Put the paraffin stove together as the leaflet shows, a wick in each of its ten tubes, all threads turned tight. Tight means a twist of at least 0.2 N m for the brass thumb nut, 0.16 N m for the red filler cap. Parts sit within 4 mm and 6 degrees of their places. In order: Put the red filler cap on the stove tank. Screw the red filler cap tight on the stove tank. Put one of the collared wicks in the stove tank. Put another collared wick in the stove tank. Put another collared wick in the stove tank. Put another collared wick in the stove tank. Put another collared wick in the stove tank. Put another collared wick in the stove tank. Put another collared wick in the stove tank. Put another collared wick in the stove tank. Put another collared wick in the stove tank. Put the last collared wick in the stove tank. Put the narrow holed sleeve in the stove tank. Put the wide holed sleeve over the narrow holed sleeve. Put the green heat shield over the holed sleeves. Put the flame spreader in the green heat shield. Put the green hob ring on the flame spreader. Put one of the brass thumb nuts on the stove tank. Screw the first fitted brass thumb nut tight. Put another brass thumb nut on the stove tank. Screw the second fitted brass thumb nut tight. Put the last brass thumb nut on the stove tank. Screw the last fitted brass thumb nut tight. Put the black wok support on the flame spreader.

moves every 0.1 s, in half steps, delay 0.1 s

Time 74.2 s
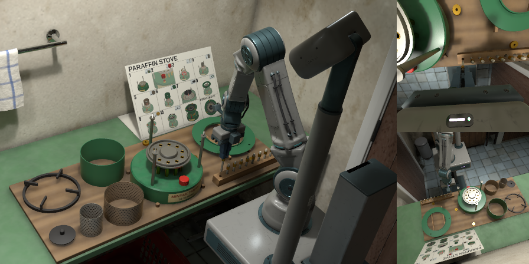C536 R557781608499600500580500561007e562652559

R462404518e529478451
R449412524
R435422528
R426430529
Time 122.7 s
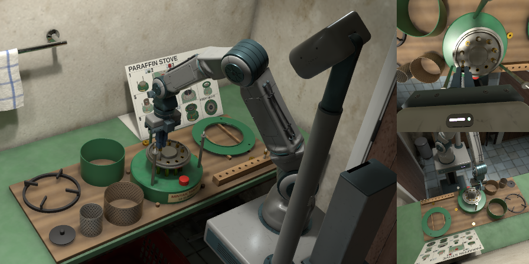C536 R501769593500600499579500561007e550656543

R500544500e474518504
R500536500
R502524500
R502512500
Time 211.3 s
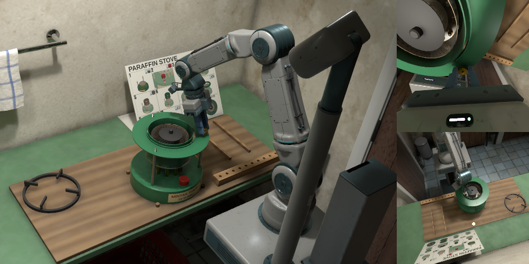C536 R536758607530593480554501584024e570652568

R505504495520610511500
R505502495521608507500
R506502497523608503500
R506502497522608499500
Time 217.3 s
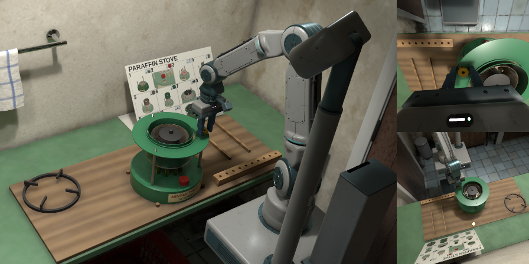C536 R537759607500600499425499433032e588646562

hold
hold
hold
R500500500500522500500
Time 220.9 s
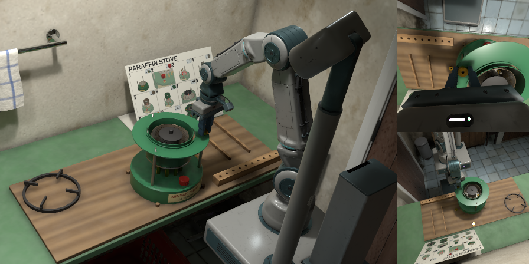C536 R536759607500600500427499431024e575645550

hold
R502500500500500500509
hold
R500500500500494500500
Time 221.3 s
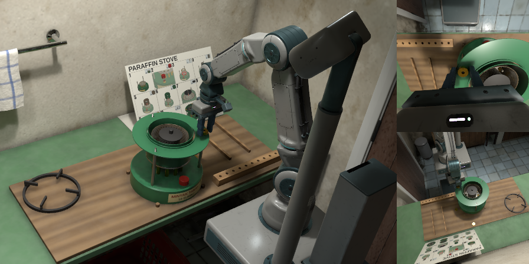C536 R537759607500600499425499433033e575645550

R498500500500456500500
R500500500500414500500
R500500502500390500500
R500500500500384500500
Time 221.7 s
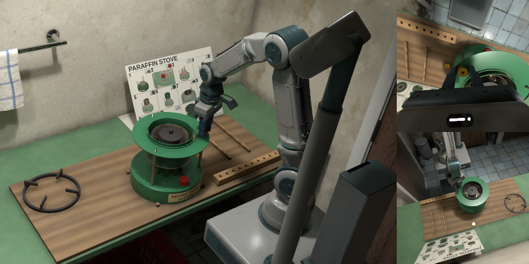C536 R537759607500600499458499409033e575645551

R500500500500384500500
R502500500500384500500
R500500500500384500500
R500500500500384500500
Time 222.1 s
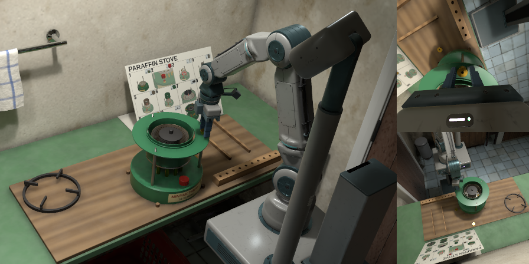C536 R537759607500600500539500408033e577645552

R500498500498384500500
R500498500498384500500
R500500500500384500500
R500500500500384502500
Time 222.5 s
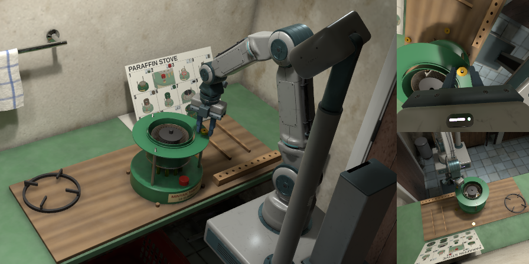C536 R537759607500600499595500467033e579645554

R500500500500384500500
R500500500500384500500
R500500500500384500500
R500500500500384500500
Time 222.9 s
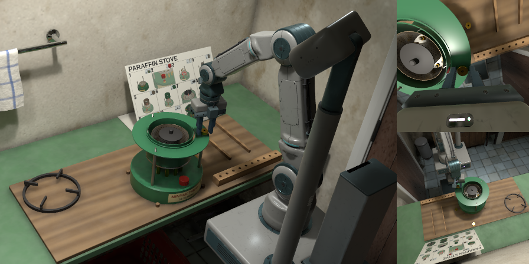C536 R536759607500600499587500548033e581645555

R502500500500384500500
R500500500500384500500
R500500500500384500500
R500500500500384500500
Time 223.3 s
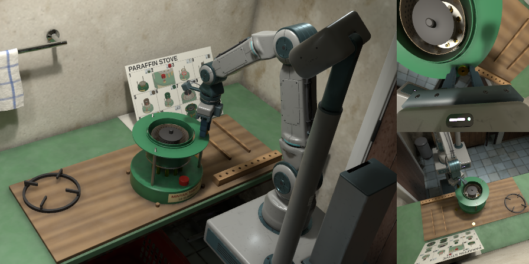C536 R537759607500600499523501597033e583645557

R500500500500384500500
R500500500500384500500
R500500500500384500500
R500500502500384502500
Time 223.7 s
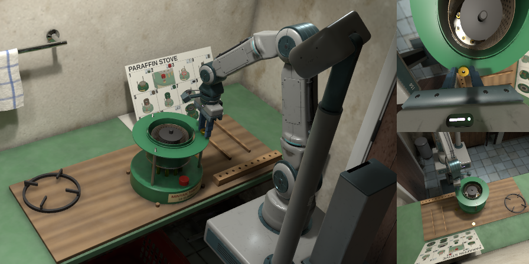C536 R537759607500600499443501582033e584645558

R500500502500384502500
R502500500500384500500
R500500498500384500500
R500500500500384500500
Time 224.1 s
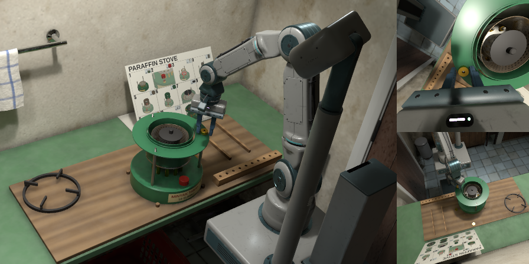C536 R537759607500600499401500512033e586645560

R500500500500384500500
R500500500500390500500
R500500500500426502500
R500500500500470502500
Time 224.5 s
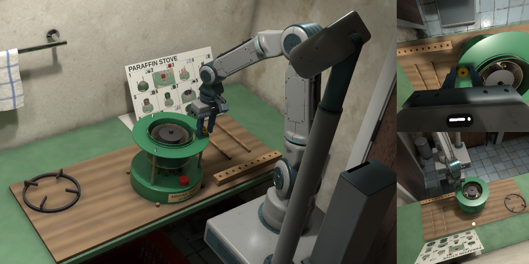C536 R537759607500600499422500438033e588646562

R500500500500494500500
hold
R500500502500500500489
hold
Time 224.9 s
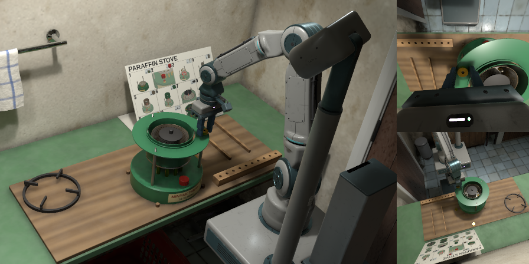C536 R536759607500600499426499433033e589646562

hold
hold
R502500500500506500500
R502500500500544500500
R502500500500586500500
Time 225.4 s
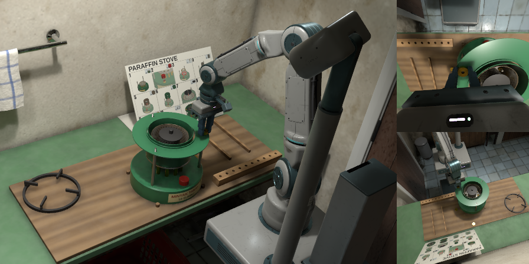C536 R536759607500600499425499434023e589646562

R502500500500610500500
R502500500500616498500
R502500500500618498500
R502500500500618500500
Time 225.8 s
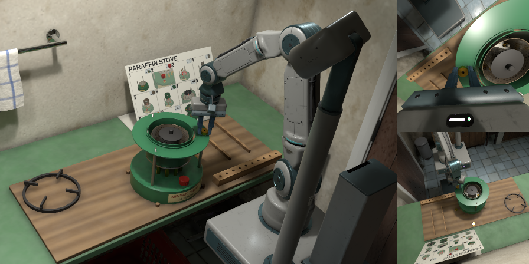C536 R536759607500600500400500498024e587645560

R502500500500618500500
R502500500498616500500
R504500499498616498500
R504500499500618498500
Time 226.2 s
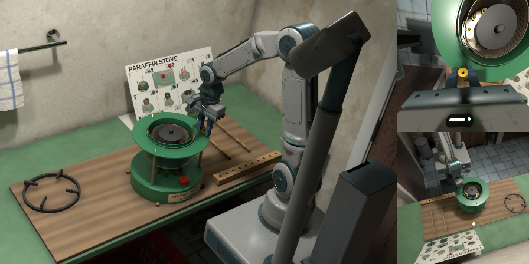C536 R536759607499600500431500573024e585645559

R504500499500618498497
R504500499500616500500
R504500499498616500500
R504500497498618498500
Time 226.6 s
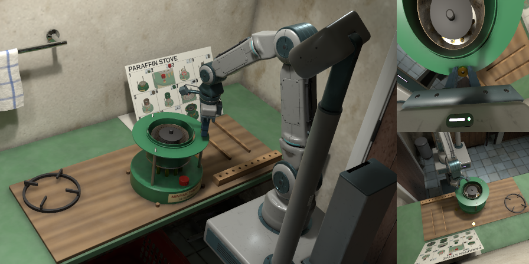C536 R536759607499600500508500600023e583645557

R504500497498618498500
R504500497500616498500
R504500497500616498500
R504500497498618500500
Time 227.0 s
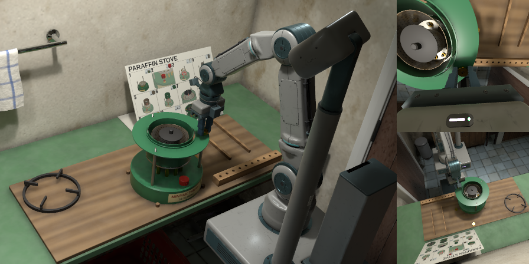C536 R536759607500600500579500561023e581645556

R504500497498618500500
R504500497498616498500
R504500497498616498500
R504500497500618500500
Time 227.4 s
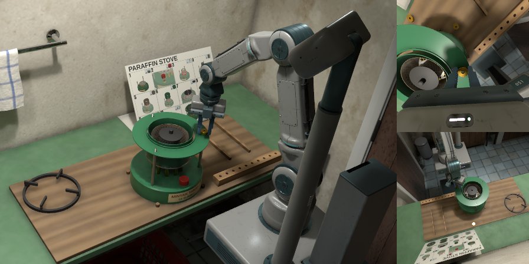C536 R536759608499600500598500482023e580645554

R502500498500618500500
R502500498500616498500
R502500498498616498500
R502500498498616500500
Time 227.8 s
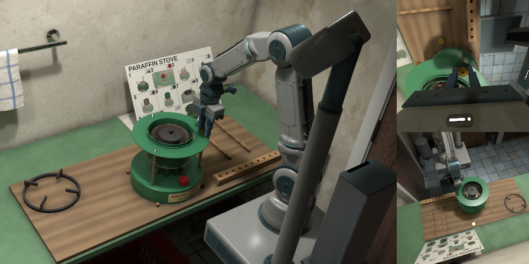C536 R536759607500600500552500414023e578645553

R502500498500616500500
R502498498500616500500
R502498500500616498500
R502498500500612498500
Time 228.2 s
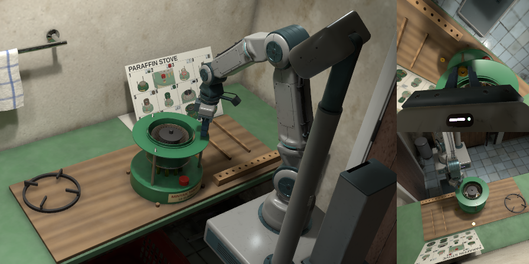C536 R536759607499600500471499404023e576645551

R502498500500574500500
R502498500500530500500
R502498500500506500500
hold
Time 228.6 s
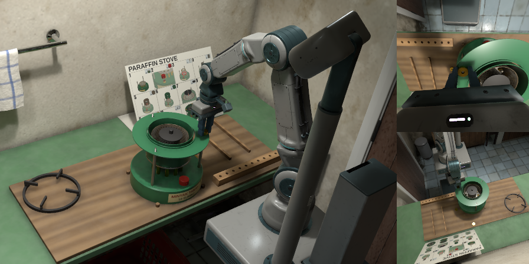C536 R536759607500600499426499433023e574646550

R502498500500500500509
hold
R502498500500498500500
hold
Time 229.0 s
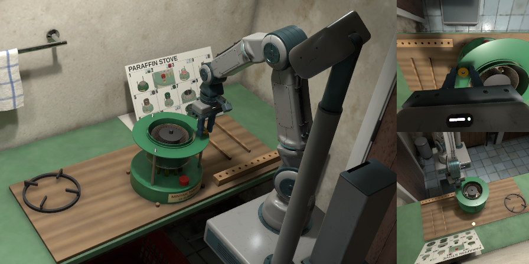C536 R537759607500600499425499433032e575645550

R498502500500494500500
R500502500500458500500
R500500500500414500500
R500498500500390500500
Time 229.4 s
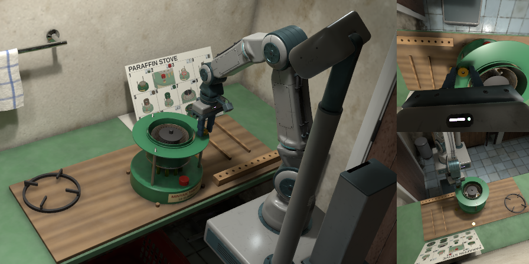C536 R537759607500600499434499425032e575645550

R500500500500384500500
R500500500500384500500
R500500500500384500500
R500500500500384500500
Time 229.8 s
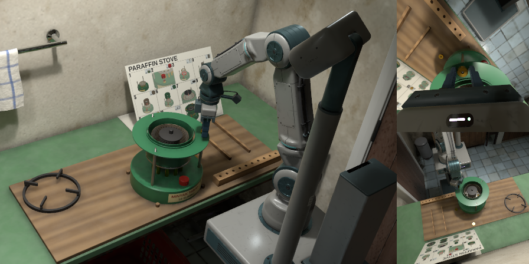C536 R537759607500600499509499400032e577645552

R500500500500384500500
R500500500500384500500
R500500500498384500500
R502500500498384500500
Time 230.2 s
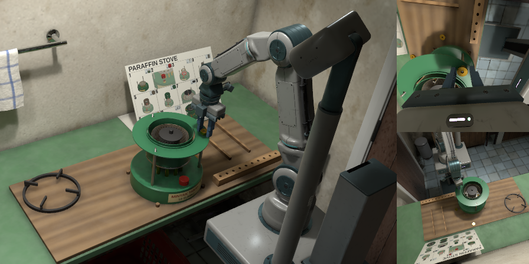C536 R536759607500600500580500440032e579645553

R500500500500384500500
R500500500500384502500
R500500500500384500500
R500500502500384500500
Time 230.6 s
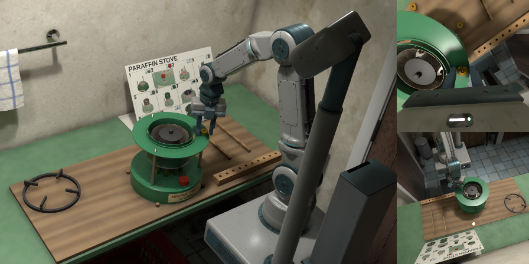C536 R536759607500600499598500519032e580645555

R500500500500384500500
R500500500500384500500
R502498500500384500500
R500498500500384500500
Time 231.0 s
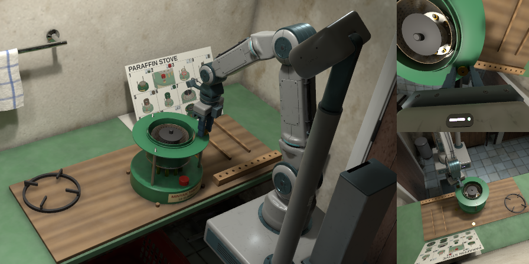C536 R537759607500600499551501586032e582645557

R500500500500384500500
R500500500500384500500
R500500500500384500500
R500500500500384502500
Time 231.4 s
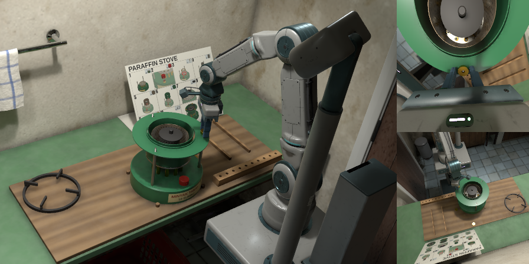C536 R537759607500600499471501596032e584645558

R500500500500384502500
R500500500500384500500
R500500500500384500500
R500500500500384500500
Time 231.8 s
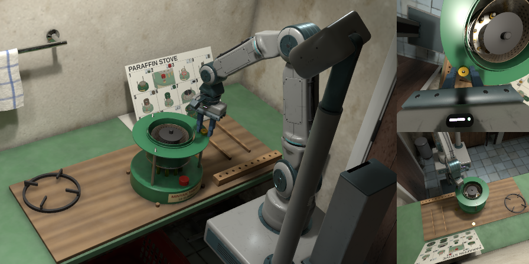C536 R537759607500600499409500542032e586645559

R500500500500384500500
R500500500500384500500
R500500500500390502500
R500500500500426502500
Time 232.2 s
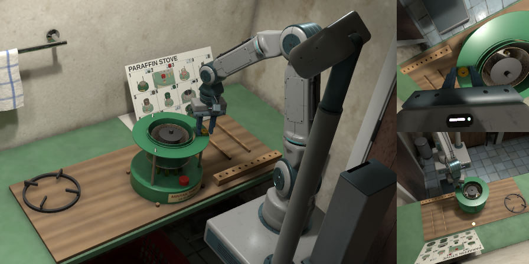C536 R537759607500600499408500461032e588646562

R500500500500470500500
R500500500500494500500
hold
hold
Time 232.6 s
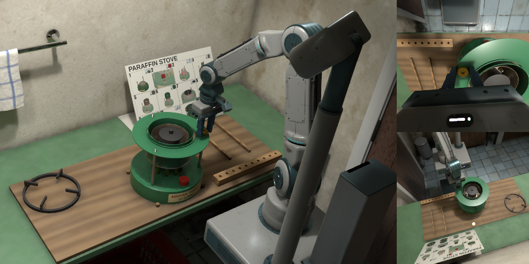C536 R536759607500600499426499433032e589646562

R500500500500500500489
hold
hold
hold
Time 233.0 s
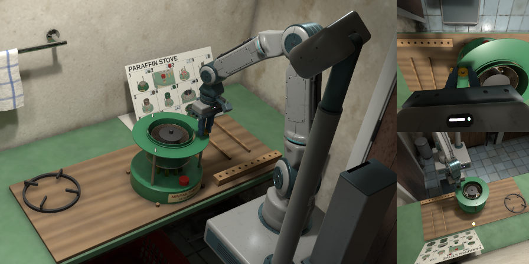C536 R537759607500600499426499433023e589646562

R500500500500506500500
R500500500500542500500
R500500500500586500500
R500500500500610500500
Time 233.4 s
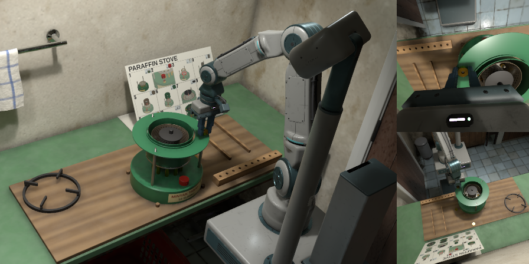C536 R536759607500600499414499449023e588646562

R502500500500616498500
R502500500500616498500
R502500500500616500500
R502500500500618500500
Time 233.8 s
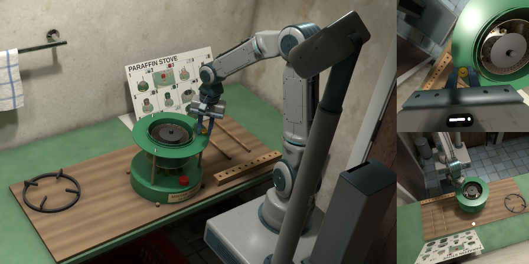C536 R536759607500600500404500529024e586645560

R504500499500618500500
R504500499498616500500
R504500499498616498500
R504500499498616498500
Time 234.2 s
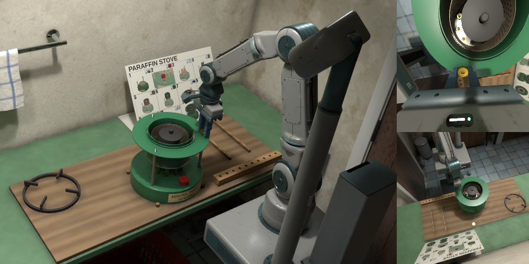C536 R536759607499600500457500591024e584645558

R504500499500616498497
R504500499500616498500
R504500497500616498500
R504500497498616500500
